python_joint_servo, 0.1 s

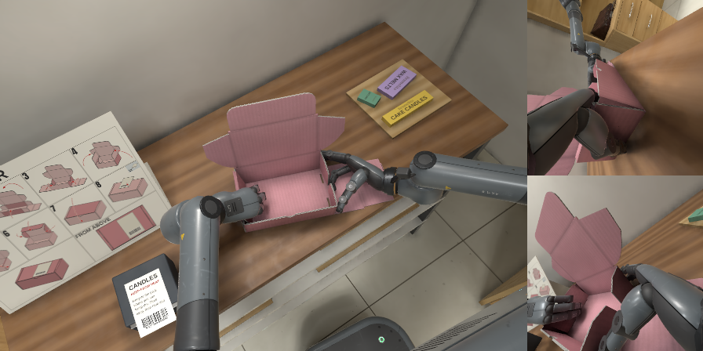R joints 8 44 -44 98 128 -5 -5, 498 -55 39, 10 96 -27, 98 -14 -12, 96, tips 12 -28 114, 32 129 110, 6 126 119, -12 39 106. L joints 11 29 -21 93 76 -61 -105, 544 127 19, 49 -25 -83, 28 95 -12, 19, tips 13 -18 125, 24 -53 121, 6 -55 123, -14 -48 63. Torso joints 761. Base. Camera 158 202 858, 46 -15 -88, -43 -90 -7
right.servo_j([0.137, 0.772, -0.765, 1.703, 2.228, -0.091, -0.087])
right.gripper.move(0.096)
right.move_thumb(0.012, -0.028, 0.114)
right.move_index(0.032, 0.129, 0.110)
right.move_middle(0.006, 0.126, 0.119)
right.move_ring(-0.012, 0.039, 0.106)
left.servo_j([0.185, 0.506, -0.366, 1.616, 1.335, -1.062, -1.830])
left.gripper.move(0.019)
left.move_thumb(0.013, -0.018, 0.125)
left.move_index(0.024, -0.053, 0.121)
left.move_middle(0.006, -0.055, 0.123)
left.move_ring(-0.014, -0.048, 0.063)
torso.move(0.761)
base.move(0.000, 0.000, 0.000)

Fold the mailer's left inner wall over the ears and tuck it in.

right.servo_j([0.135, 0.742, -0.756, 1.675, 2.216, -0.106, -0.096])
right.move_thumb(0.014, -0.022, 0.118)
right.move_index(0.031, 0.126, 0.113)
right.move_ring(-0.012, 0.038, 0.106)
left.servo_j([0.192, 0.500, -0.368, 1.596, 1.343, -1.064, -1.839])
left.gripper.move(0.018)
left.move_thumb(0.016, -0.026, 0.124)
left.move_index(0.025, -0.061, 0.125)
left.move_middle(0.006, -0.056, 0.124)
left.move_ring(-0.013, -0.044, 0.065)
